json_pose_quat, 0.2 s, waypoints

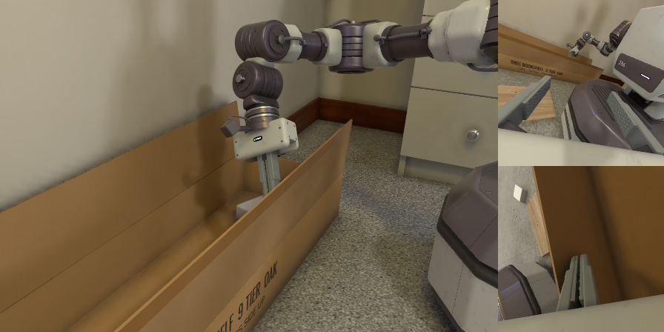R 219 -534 214, 47 39 -79, -2 -89 -45, 2. L 349 104 359, -36 -93 -7, -93 34 16, 104. Camera 991 -233 617, -84 -38 -38, -43 90 4
{"right": {"position": [0.219, -0.534, 0.214], "rotation": [0.222, -0.944, 0.065, -0.236], "gripper": 0.002}, "left": {"position": [0.349, 0.104, 0.359], "rotation": [0.590, 0.461, -0.568, 0.342], "gripper": 0.104}}

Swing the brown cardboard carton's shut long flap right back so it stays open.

{"right": {"position": [0.220, -0.487, 0.208], "rotation": [0.197, -0.949, 0.054, -0.239], "gripper": 0.006}, "left": {"position": [0.349, 0.103, 0.359]}}
